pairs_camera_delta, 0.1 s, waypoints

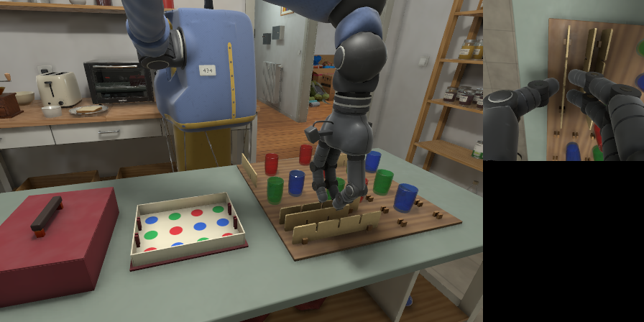R 191 72 524, -1 91 41, -28 -40 87, 10, tips 0 -17 176, 15 16 178, -15 16 178. Base. Camera 404, 1 -91 -42

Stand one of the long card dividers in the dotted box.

position x=+0 y=+31 z=+18 grip=+1 thumb thumb_x=+0 thumb_y=+0 thumb_z=+0 index index_x=+0 index_y=+0 index_z=+0 middle middle_x=+0 middle_y=+0 middle_z=+0 | base forward=+0 left=+1 turn_left=+0.0
